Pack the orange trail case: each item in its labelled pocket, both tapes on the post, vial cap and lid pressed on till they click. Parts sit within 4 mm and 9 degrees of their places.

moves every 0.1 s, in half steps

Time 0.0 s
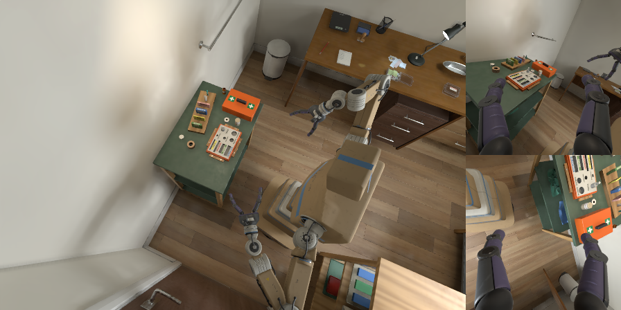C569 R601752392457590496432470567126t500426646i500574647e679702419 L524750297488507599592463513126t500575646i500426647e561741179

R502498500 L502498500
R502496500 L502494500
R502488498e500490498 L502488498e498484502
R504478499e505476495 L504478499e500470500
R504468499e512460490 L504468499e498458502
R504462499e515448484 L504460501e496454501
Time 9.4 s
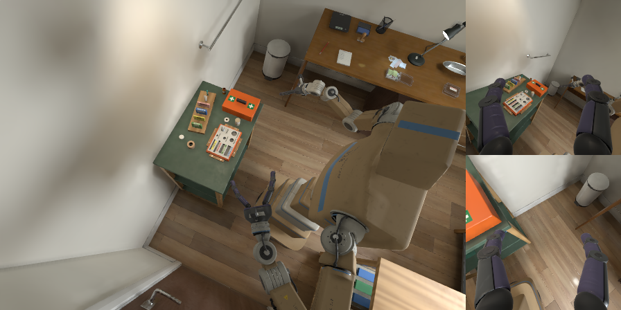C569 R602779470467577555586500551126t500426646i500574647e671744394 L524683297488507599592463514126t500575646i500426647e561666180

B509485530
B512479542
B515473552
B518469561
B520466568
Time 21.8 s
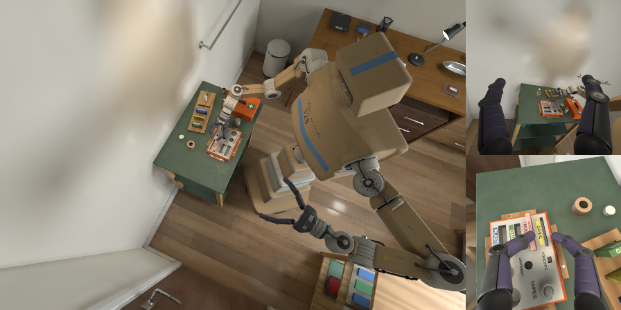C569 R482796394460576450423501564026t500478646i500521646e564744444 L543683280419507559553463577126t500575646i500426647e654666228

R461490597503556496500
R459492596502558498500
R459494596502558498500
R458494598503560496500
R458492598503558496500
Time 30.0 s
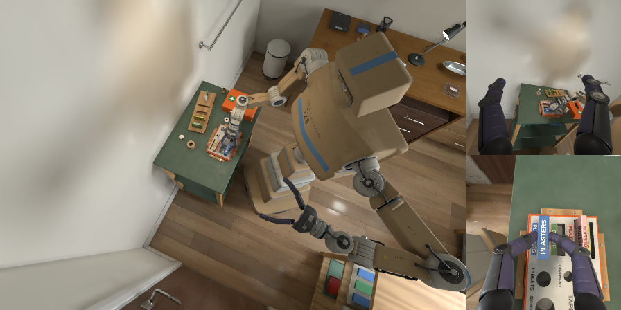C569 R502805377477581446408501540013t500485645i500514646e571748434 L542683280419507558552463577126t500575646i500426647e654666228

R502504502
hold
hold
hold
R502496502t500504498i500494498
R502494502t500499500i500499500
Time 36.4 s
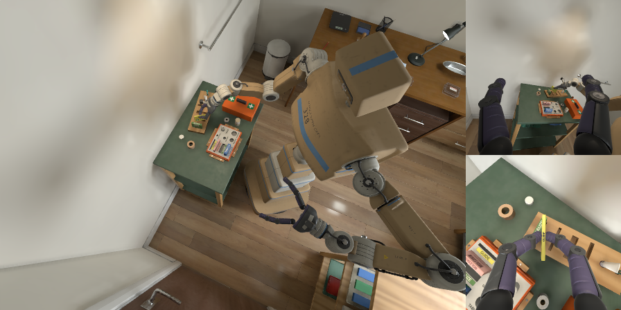C569 R462785421441579483472500596001t500491646i500509646e562744439 L542683281419507558553463577126t500575646i500426647e654666228

R545506417495442503500
R548510411495442503500e498500489
R551514407497442504500
R548520409497444504500
R546526413498444502500
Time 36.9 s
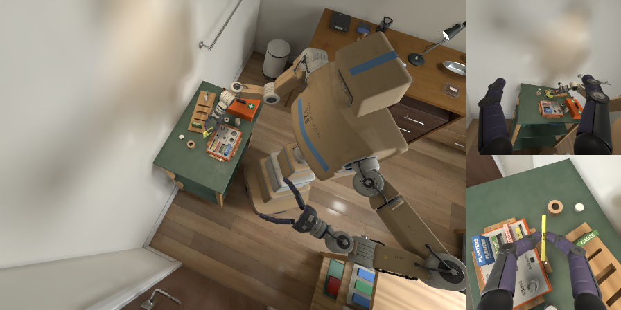C569 R475790397454576455429499571001t500491646i500509646e563745436 L542683281419507558553463577126t500575646i500426647e654666228

R536532431498444502500
R524534454498448502500
R512530478498458502500
R505520493498472502500
R504510501498486502500
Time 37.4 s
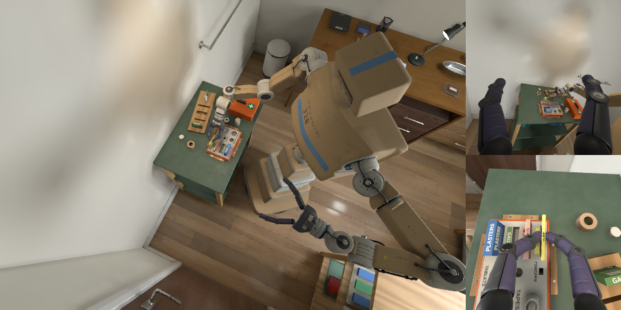C569 R479797388472575440409499541001t500491646i500509646e554739437 L542683281419507558552463577126t500575646i500426647e654666228

hold
hold
hold
hold
R502502502
R504508501
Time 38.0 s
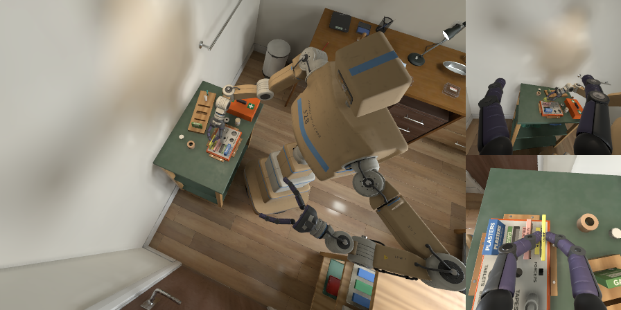C569 R479798388472575440409499541001t500491646i500509646e553739437 L542683281419507558553463577126t500575646i500426647e654666228

R504508501
R504506501
R503502505
R503502507
R503504507
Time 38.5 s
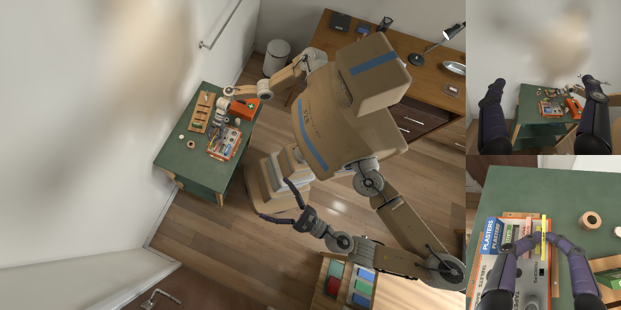C569 R480800388472575440409499541001t500491646i500509646e553739437 L542683281419507558553463577126t500575646i500426647e654666228

R502508502
R502508500505500497500
R501506496509500495500
R499506496509500495500
R499506496509500497500
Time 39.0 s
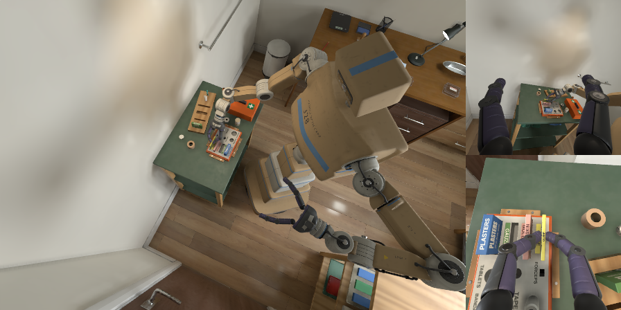C569 R480802388474578443409499541001t500491646i500509646e552738436 L542683281419507558552463577126t500575646i500426647e654666228

R500506498509500497500
R500506498507500497500
R500506500
R502506500
hold
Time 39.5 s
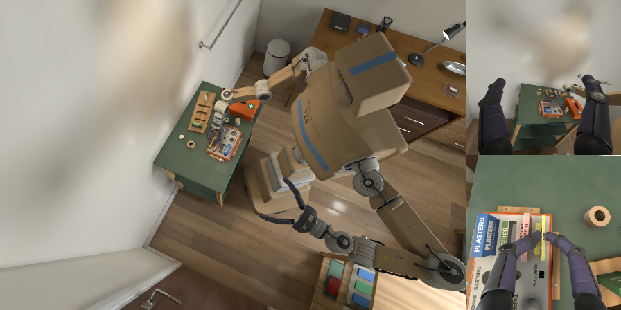C569 R479805387475581447409499541001t500491646i500509646e550737435 L542683281419507558553463577126t500575646i500426647e654666228

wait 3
R502496502t500506497i500490496
Rt500502499i500497499
R502494502t500499500i500501500
Rt500497500i500503500
R502490502t500496500i500504500
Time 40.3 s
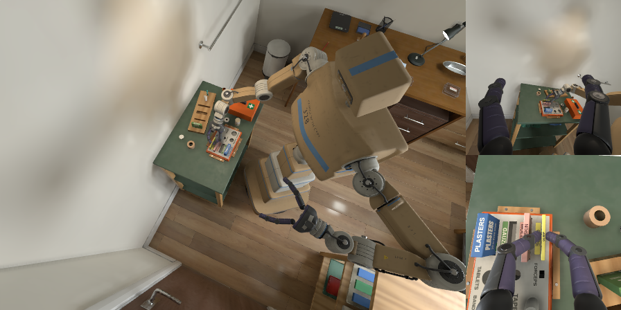C569 R479804387475581447409499541006t500489646i500511647e551737435 L542683281419507558553463577126t500575646i500426647e654666228

R502482502
R502472502
R502466502500502500500t500499500
R502468502500512500500t500499500i500501500
R499476506500526500500
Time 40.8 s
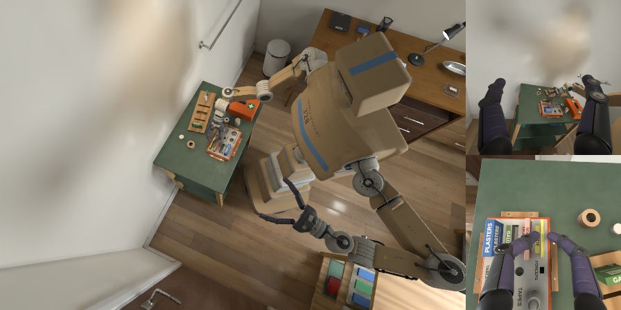C569 R479798387472581449411499546011t500486646i500514647e552738435 L542683281419507558553463577126t500575646i500426647e654666228

R491478519498542500500
R478478531498550500500
R465482547500554500500
R458488556500556502500
R455490557500558502500
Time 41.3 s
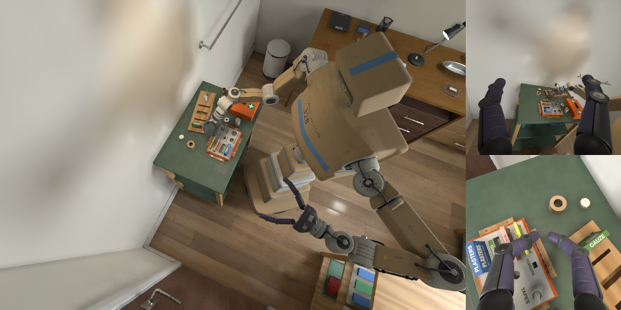C569 R471794397453581465440500580012t500485646i500514647e561744433 L542683281419507558553463577126t500575646i500426647e654666228

R458492556500558500500
R458492552500556500500
R458494552500556502500
R456496555502558502500
R454500557502558500500
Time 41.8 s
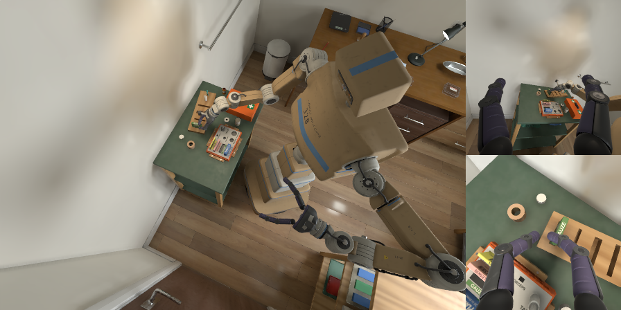C569 R459793411442581492486500599012t500485646i500514647e560743433 L542683281419507558552463577126t500575646i500426647e654666228

R461506548502556500500
R474510534502550502500
R486510520502540502500
R496506511502528500500
R499502504502514500500
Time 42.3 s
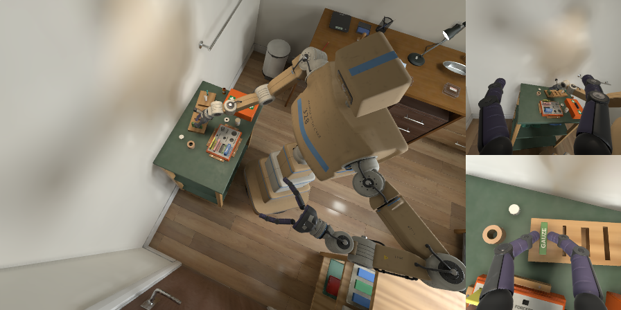C569 R454796418443581512521500598012t500485646i500514647e552739429 L542683280419507558552463577126t500575646i500426647e654666228

hold
R502498502
hold
R502500502t500495500i500505500
R502510502
R502520502
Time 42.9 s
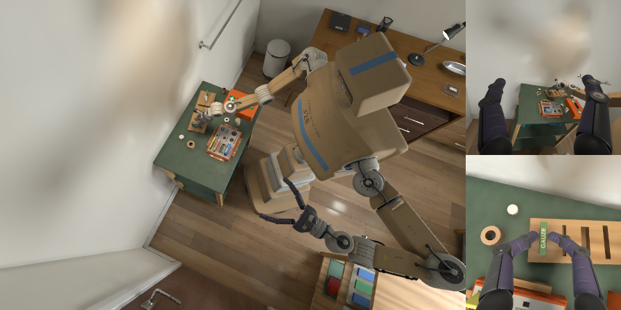C569 R454797417443581513522500598018t500482646i500517647e552738428 L542683281419507558553463577126t500575646i500426647e654666228

R502528502
R502528502
R502518502
hold
hold
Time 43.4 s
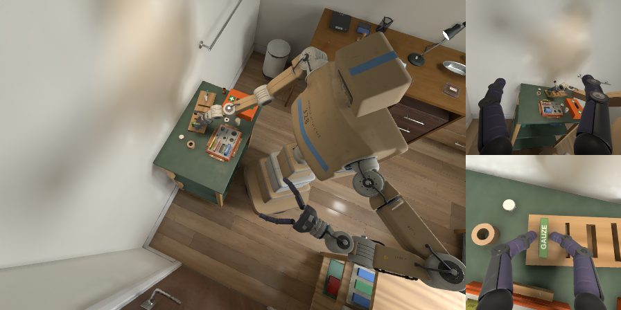C569 R453803417443581513522500598022t500481646i500519647e551737426 L542683281419507558553463577126t500575646i500426647e654666228

hold
R503500505t500505500i500495500
R503502505
Rt500505500i500495500
Rt500505500i500494500
Rt500505500i500494500
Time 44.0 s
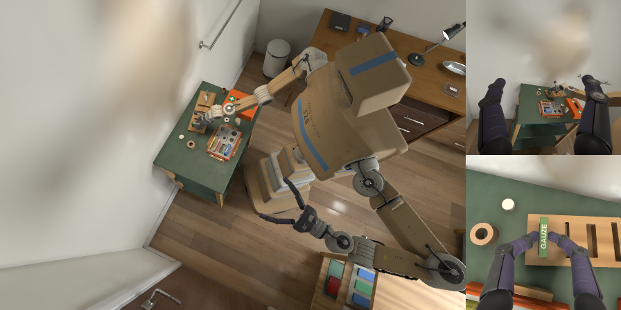C569 R454803418443581513522500598011t500486646i500514647e551737426 L542683281419507558553463577126t500575646i500426647e654666228

Rt500501499i500497498
Rt500504497i500492496
Rt500508496i500488494
R502490502i500488495e497498508
R502482502
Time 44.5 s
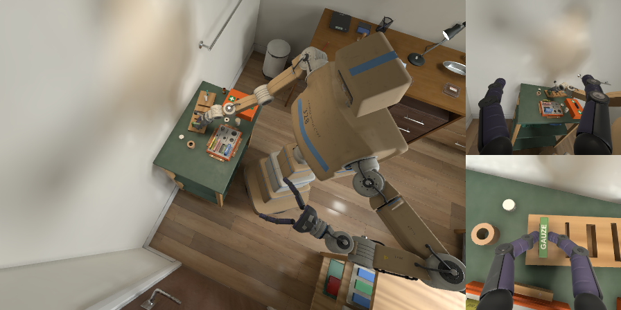C569 R454802418442581513522499598009t500487645i500513646e551737427 L542683280419507558553463577126t500575646i500426647e654666228

R502474502i500488495
R504470501498498500500
R509468497498488500500
R516468491498474502500
R537466472497462504500
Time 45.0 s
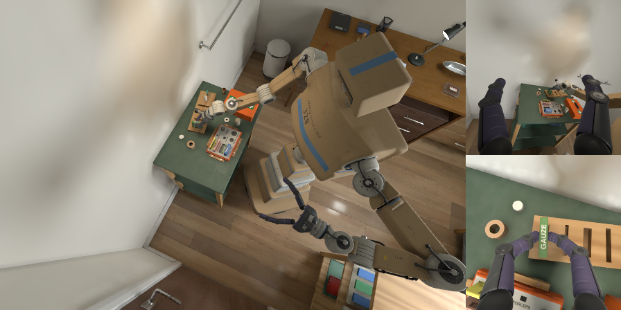C569 R456795416441581505510501599009t500487646i500513646e554740431 L542683280419507559553463577126t500575646i500426647e654666228

R559464453497454504500
R575468440497448504500
R578470437497444506500e565528499
R581474433497442506500e557522488
R581474433497440506500
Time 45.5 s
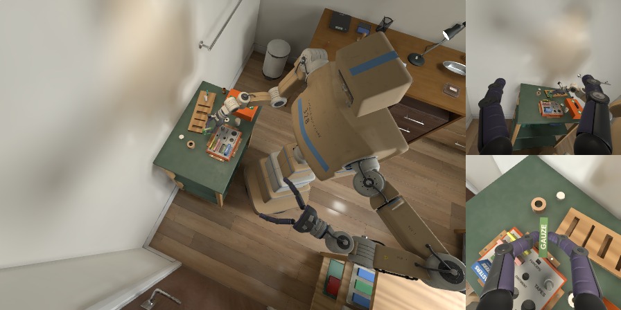C569 R475787399442578476463501593009t500487646i500513646e571748432 L542683281419507559553463577126t500575646i500426647e654666228

R578476435497442504500
R576478434497442504500
R567490441497440504500
R555508453496440501500
R538532466496442501500
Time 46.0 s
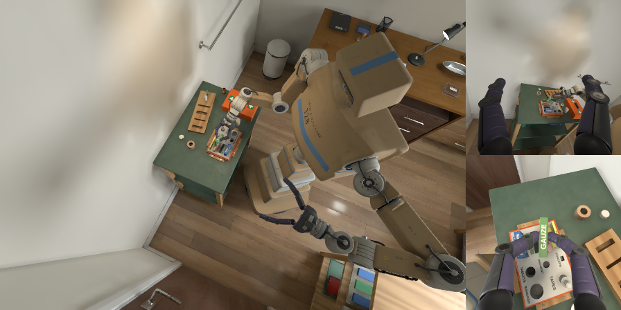C569 R492786384458575449423500563009t500487646i500513646e575749424 L542683280419507558552463577126t500575646i500426647e654666228

R524552478496448501500
R514554488496458501500
R507546497498470502500
R504524501
hold
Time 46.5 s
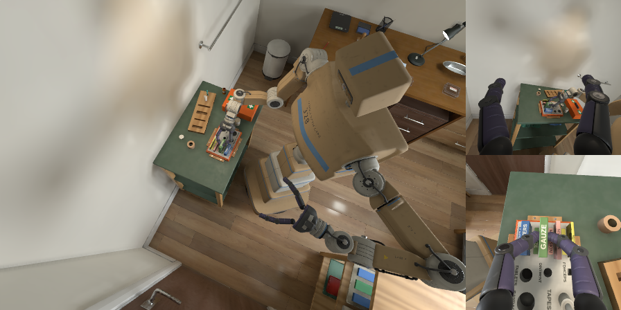C569 R494796381472574439409499541009t500487646i500513646e568747430 L542683281419507558553463577126t500575646i500426647e654666228

hold
hold
hold
R499502504
R501506504500498498500
R502508502
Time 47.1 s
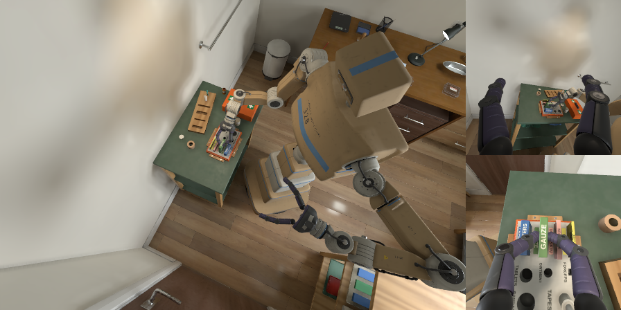C569 R494797382473574439409500541009t500487646i500513646e568747430 L542683281419507558553463577126t500575646i500426647e654666228

R502506502
R503504505
R505502507
R503504505
R502506502
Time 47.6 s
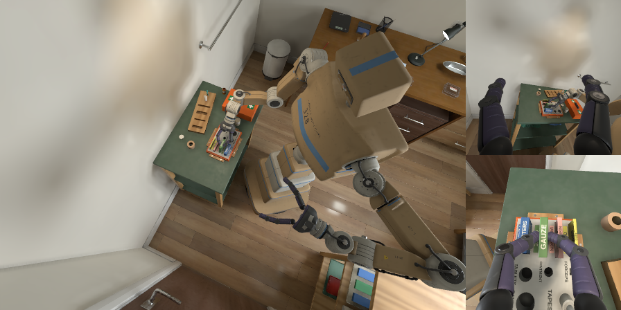C569 R495799382473574439408500540009t500487646i500513646e568747431 L542683281419507558553463577126t500575646i500426647e654666228

R500508500504500499500
R498506498509500497500
R499506494509500495500
R501506496509500495500
R500506498509500495500
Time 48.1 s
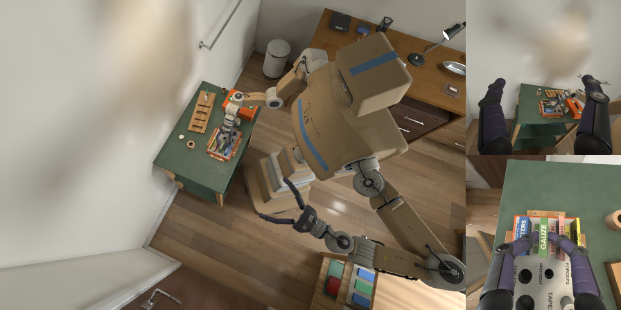C569 R494802381476579443408500540009t500487646i500513646e566746430 L542683280419507558552463577126t500575646i500426647e654666228

R498506498509500497500
R500506500
R502506502
R502504502
hold
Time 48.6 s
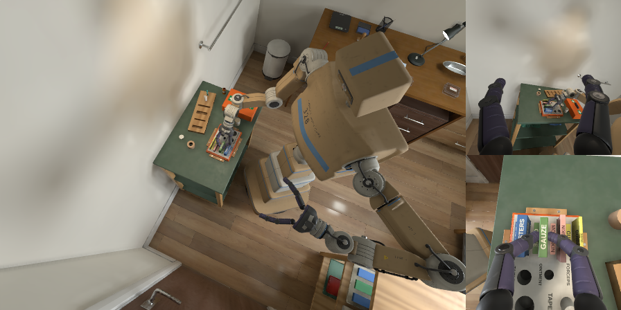C569 R494804381477581446408500540009t500487646i500513646e566746429 L542683281419507558553463577126t500575646i500426647e654666228

R502498502
hold
Rt500506498i500491497
R502496502t500502499i500497499
R502494502t500499500i500501500
Rt500497500i500503500
R502494502t500497500
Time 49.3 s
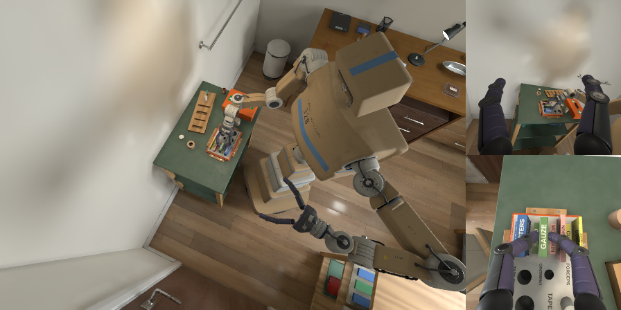C569 R494804381477581446408500540013t500485646i500515647e566746429 L542683281419507558553463577126t500575646i500426647e654666228

R502490502
R502482502i500501500
R500472500t500499500i500501500
R500466502500502500500i500501500
R501466508500510500500t500499500i500501500
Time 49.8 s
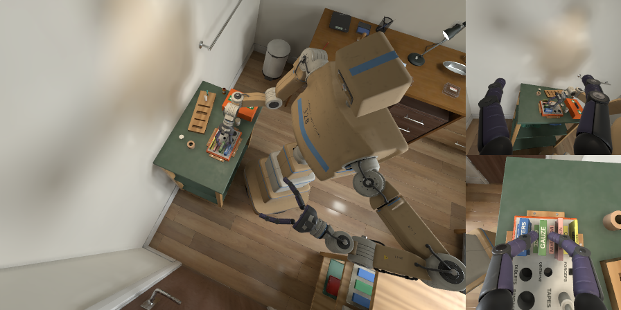C569 R494799381476581447409500540017t500483646i500516646e565746428 L542683281419507558553463577126t500575646i500426647e654666228

R499472520498518500500i500501500
R489476549498528500500
R478480577500534500500
R473488595500538500500
R473492599500538500500
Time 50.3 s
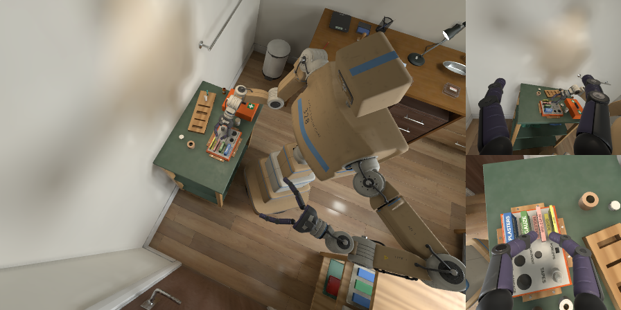C569 R490794394464581454421500562018t500482646i500517646e569747430 L542683281419507558553463577126t500575646i500426647e654666228

R473494597500538500500
R473494599500540500500
R473494595500540500500
R475496595500540500500
R473496597502540500500
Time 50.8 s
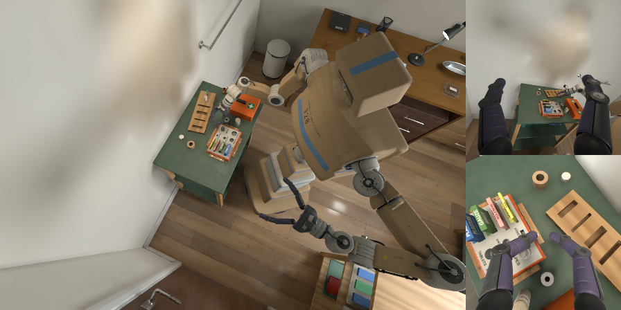C569 R482793419451581468447501585018t500482646i500517646e572748436 L542683281419507558553463577126t500575646i500426647e654666228

R473494595502540500500
R473494595502540500500
R473494595500540502500
R473494597500540502500
R471494596502540500500
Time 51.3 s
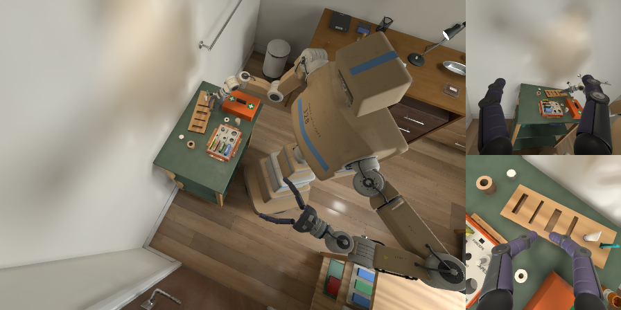C569 R474792444443581487479501598018t500482646i500517646e571747442 L542683281419507558553463577126t500575646i500426647e654666228

R471494596502538500500e484488536
R471496594502538500500e481484537
R474504589502538500500
R479510575502536500500
R487514549500528500500
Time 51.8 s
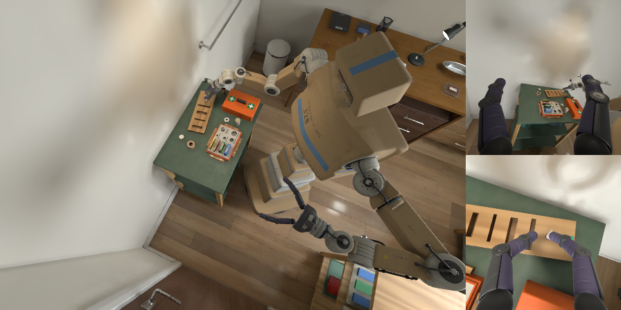C569 R466793467442581507512500599018t500482646i500517646e566743450 L542683281419507558553463577126t500575646i500426647e654666228

R494512523500520500500
R499506504502512502500
hold
hold
R502498500
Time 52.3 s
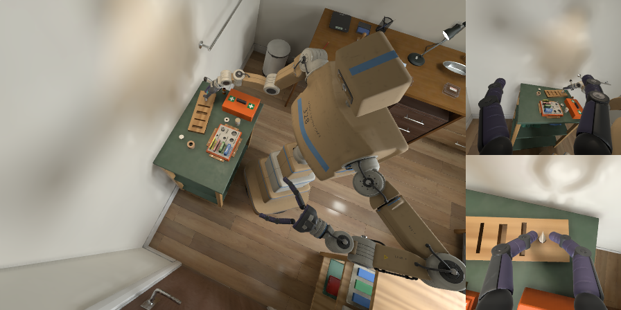C569 R466795470442581513522500597018t500482646i500517646e566743450 L542683281419507558553463577126t500575646i500426647e654666228

R502500500
R500510500
R500520502
R500528502
R502528500
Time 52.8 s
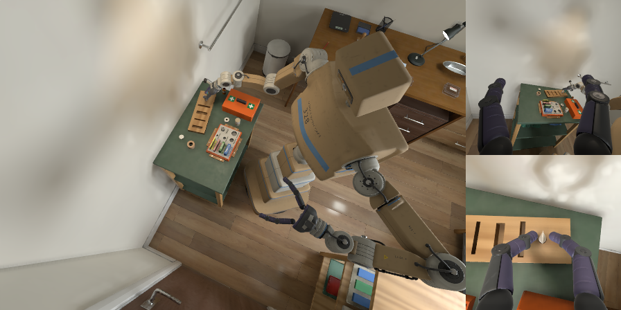C569 R465799470443581513522500597018t500482646i500517646e565743450 L542683281419507558552463577126t500575646i500426647e654666228

R502528500
R502526500
R502516500
hold
hold
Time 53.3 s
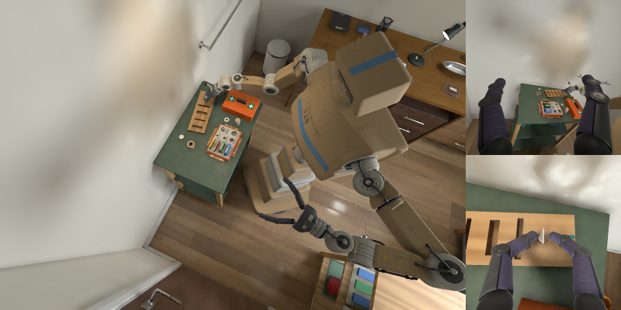C569 R465804470442581513522500597018t500482646i500517646e564743449 L542683281419507558553463577126t500575646i500426647e654666228

hold
R502500500t500504500i500495500
R502504500
Rt500504500
Rt500504500i500495500
Rt500504500i500495500
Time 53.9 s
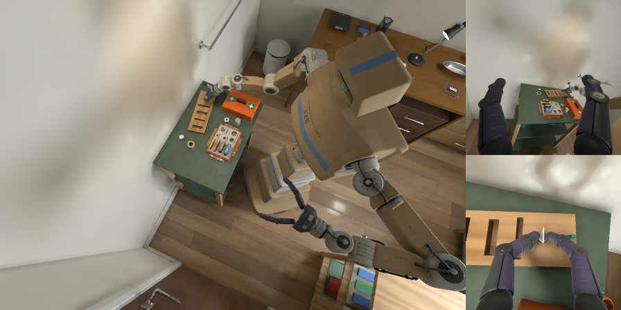C569 R465805470442581513522500597009t500487646i500512647e564743449 L542683281419507558552463577126t500575646i500426647e654666228

Rt500505500i500495500
Rt500502499i500496498
Rt500505497i500491495
Rt500508496i500487493
R502496502
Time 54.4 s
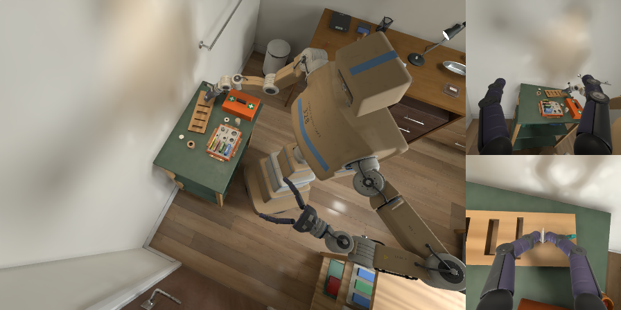C569 R465805470443581513522500597005t500488646i500510646e564743449 L542683281419507558552463577126t500575646i500426647e654666228

R502490502i500488495
R502482502
R502474500
R502468498500498500500
R505470495500490500500
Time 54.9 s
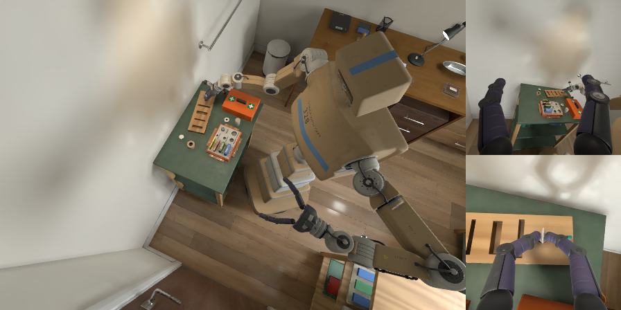C569 R465801470442581513522500598005t500488646i500510646e565743449 L542683281419507558553463577126t500575646i500426647e654666228

R508472487498482500500
R521470463498472500500
R531470436500466500500e526514490
R540474420500462500500e529516485
R542480412500460500500
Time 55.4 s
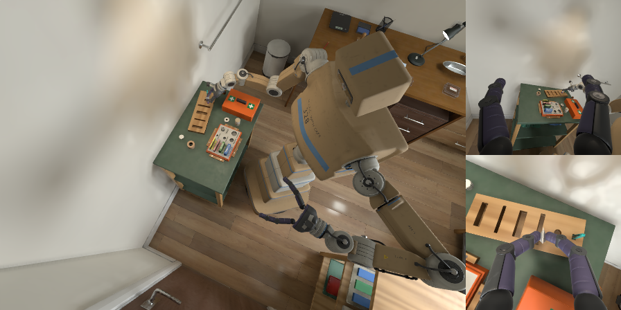C569 R471794458441581499497500600005t500488646i500510646e571746448 L542683281419507558553463577126t500575646i500426647e654666228

R541482414500460500500
R540484414498460500500
R540484414498460498500
R540484414498460498500
R540482412498458500500
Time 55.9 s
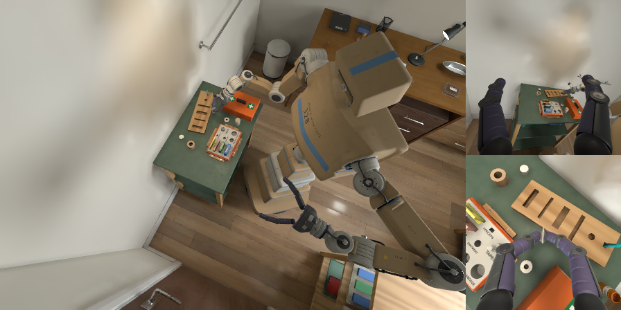C569 R481790435445581479464499593005t500488646i500510646e574748440 L542683281419507558553463577126t500575646i500426647e654666228

R540482412498458500500e487498483
R540482414498458500500e486494510
R539484415498460500500e486492532
R539484415498458500500e483488550
R539488417498458498500e478482557
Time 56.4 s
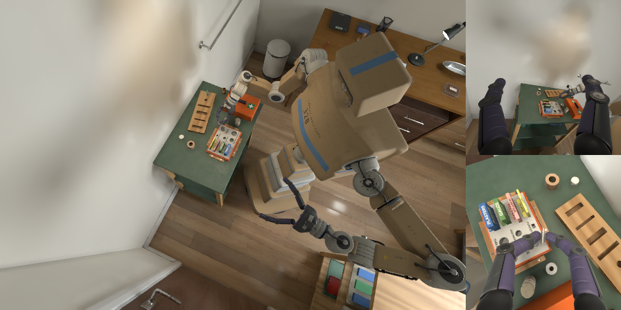C569 R491786413455581462434499575005t500488646i500510646e572748442 L542683281419507558553463577126t500575646i500426647e654666228

R532500431498458498500e477478553
R528518444496458497500e476478543
R519540463496460497500e479480537
R512554476498464500500e478482531
R506552489498472500500e481486517
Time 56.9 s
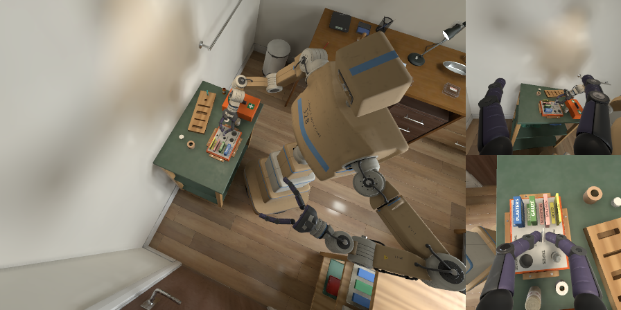C569 R498793399472581449412500548005t500488646i500510646e567743453 L542683281419507558553463577126t500575646i500426647e654666228

R503542496498482500500e485492505
R502522502498490500500
R502508502
hold
Rt500509496i500489496
